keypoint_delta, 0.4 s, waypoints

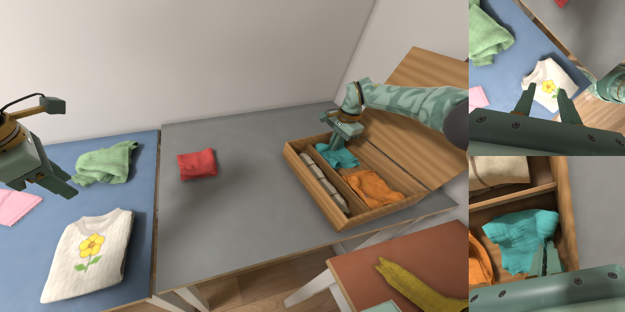R 370 471 512, 1 100 -1, -31 1 95, 4. L -332 300 214, 6 99 10, 70 3 -71, 40. Base. Head -14 46. Camera 504, 0 72 70, 100 0 0

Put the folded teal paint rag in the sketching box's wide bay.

R501503497501499497498499506 L500500500 B500500500 E501500
